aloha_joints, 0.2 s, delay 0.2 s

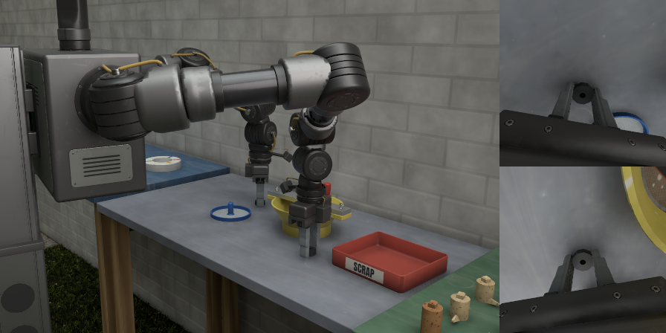R joints 100 25 -126 104 -57 2 -125, 502 -217 15, 0 0 -100, 93 36 0, 29. L joints 95 13 -120 77 -62 11 125, 591 158 15, 0 0 -100, -51 -86 0, 29. Torso joints 697. Base. Camera -201 -1177 508, 48 84 -24, 87 -49 0
[1.657, 0.224, -2.102, 1.340, -1.085, 0.196, 2.179, 0.27, 1.749, 0.436, -2.207, 1.818, -0.990, 0.027, -2.176, 0.27, 0.697, 0.000, 0.000, 0.000]

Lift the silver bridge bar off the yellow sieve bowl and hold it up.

[1.660, 0.225, -2.099, 1.348, -1.088, 0.193, 2.184, 0.48, 1.752, 0.438, -2.206, 1.822, -0.992, 0.029, -2.175, 0.41, 0.697, 0.000, 0.000, 0.000]
